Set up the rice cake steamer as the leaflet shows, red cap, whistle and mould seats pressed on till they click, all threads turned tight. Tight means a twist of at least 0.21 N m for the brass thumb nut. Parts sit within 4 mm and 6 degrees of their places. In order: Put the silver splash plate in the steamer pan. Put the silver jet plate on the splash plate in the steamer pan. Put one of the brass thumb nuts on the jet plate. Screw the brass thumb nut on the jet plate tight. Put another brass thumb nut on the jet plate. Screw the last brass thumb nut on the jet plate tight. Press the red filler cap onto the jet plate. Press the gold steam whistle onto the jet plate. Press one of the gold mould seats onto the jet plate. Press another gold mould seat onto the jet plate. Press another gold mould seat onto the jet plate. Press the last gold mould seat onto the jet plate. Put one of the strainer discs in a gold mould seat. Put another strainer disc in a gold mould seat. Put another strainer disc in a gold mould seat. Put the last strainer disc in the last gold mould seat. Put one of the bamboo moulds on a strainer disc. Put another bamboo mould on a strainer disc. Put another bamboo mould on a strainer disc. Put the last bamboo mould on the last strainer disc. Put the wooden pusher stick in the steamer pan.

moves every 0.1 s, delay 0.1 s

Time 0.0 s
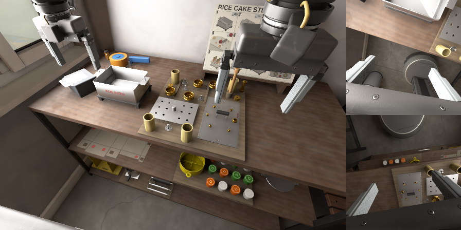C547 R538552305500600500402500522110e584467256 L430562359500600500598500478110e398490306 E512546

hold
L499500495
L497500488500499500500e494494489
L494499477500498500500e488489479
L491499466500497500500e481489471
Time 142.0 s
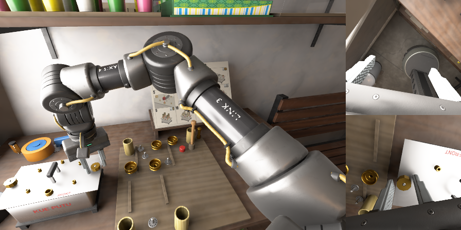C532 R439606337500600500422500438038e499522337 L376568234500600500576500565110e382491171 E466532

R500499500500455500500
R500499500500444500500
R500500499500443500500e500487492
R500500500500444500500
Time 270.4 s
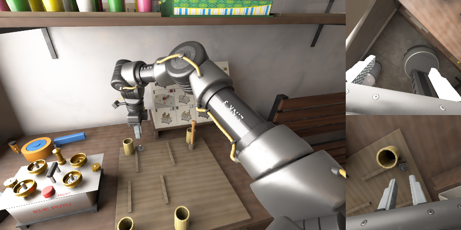C532 R464612387500600500500500600026e512528348 L376568234500600500576500565110e382491171 E466532

R500500500
R500502500
R500510500
R500519499
R500529500
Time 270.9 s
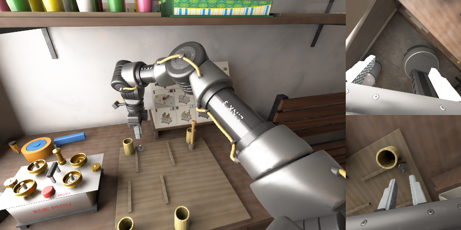C532 R464615387500600500500500600026e512530349 L376568234500600500576500565110e382491171 E466532

R500534500e500526508
R500531500e500529508
R500523500e500521505
R499512500
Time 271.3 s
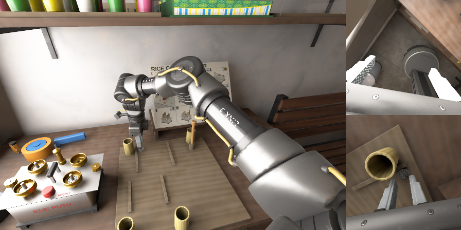C532 R464627387500600500500500600026e512540351 L376568234500600500576500565110e382491171 E466532

R500504499
hold
R500499500500499500474
hold
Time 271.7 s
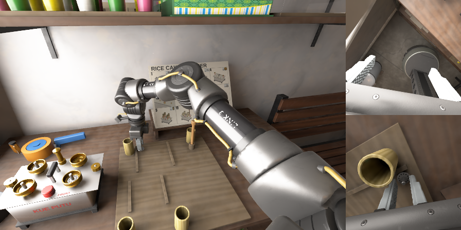C532 R464629387500600500500500600026e512540352 L376568234500600500576500565110e382491171 E466532

R500500500500500500500
hold
hold
hold
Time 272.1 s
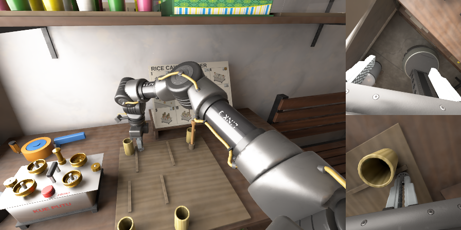C532 R463629387500600500499500600006e512540351 L376568234500600500576500565110e382491171 E466532

R500491500
R500480500
R499463499
R497453496500499500500
R492452491500497500500
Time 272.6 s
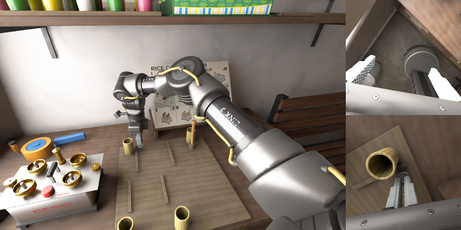C532 R463621387500600500499500600006e512535350 L376568234500600500576500565110e382491171 E466532

R486460484500495500500
R477470474500493500500
R468478464499490499500
R463480459500488499500
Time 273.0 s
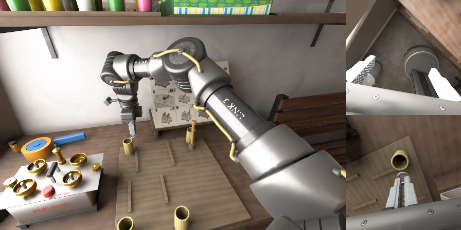C532 R458604381500600500493500600006e509525345 L376568234500600500576500565110e382491171 E466532

R461481457500488500500
R462481458500488500500e475483472
R463482458499488500500e473484469
R463482458500488500500
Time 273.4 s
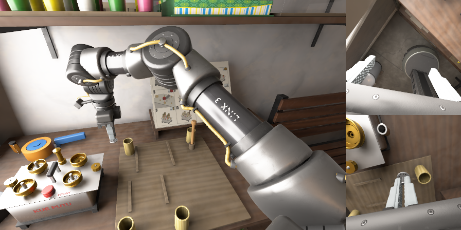C532 R441596361501600500474500597006e496517332 L376568234500600500576500565110e382491171 E466532

R462484458500489500500
R467489464500490500500
R473495471499491501500
R483505481499494501500
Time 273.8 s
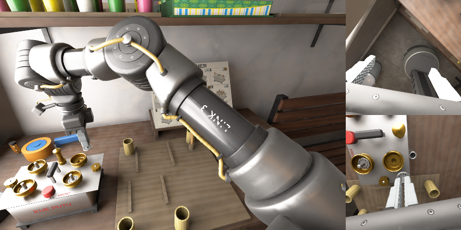C532 R426590346501600501460500591006e485516319 L376568234500600500576500565110e382491171 E466532

R492512491
R497511497500499500500
hold
hold
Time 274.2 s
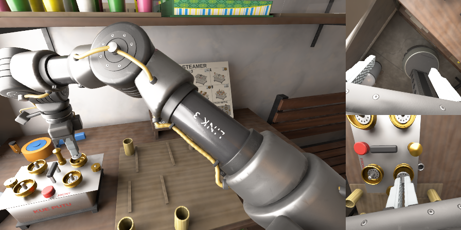C532 R423594342500600500456500590006e483518318 L376568234500600500576500565110e382491171 E466532

hold
R501500500
R501501501
R502502501
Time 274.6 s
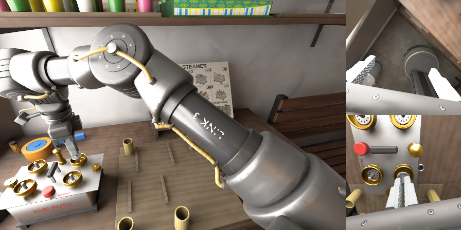C532 R423594342500600500456500590006e483518319 L376568234500600500576500565110e382491171 E466532

R501505500
R501509500
R500513500
R500513500
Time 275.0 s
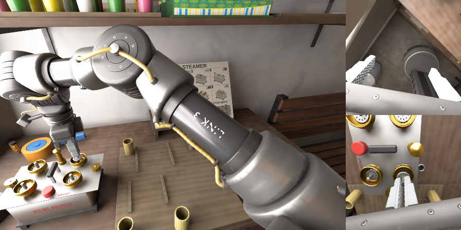C532 R423596342500600500456500590006e483520320 L376568234500600500576500565110e382491171 E466532

R500510500
R500505500
hold
hold
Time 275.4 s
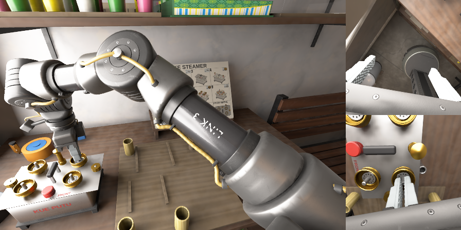C532 R423599342500600500456500590006e483521321 L376568234500600500576500565110e382491171 E466532

hold
R500501500500500500512
hold
hold
hold
